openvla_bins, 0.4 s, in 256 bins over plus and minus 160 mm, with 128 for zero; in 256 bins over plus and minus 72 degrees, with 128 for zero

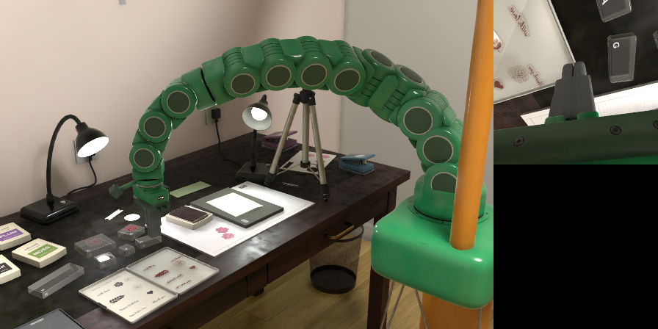R -235 170 1478, 3 94 34, -64 -25 72, 0. Camera 731, -2 -94 -35

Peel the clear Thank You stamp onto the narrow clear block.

147 136 121 109 116 144 60
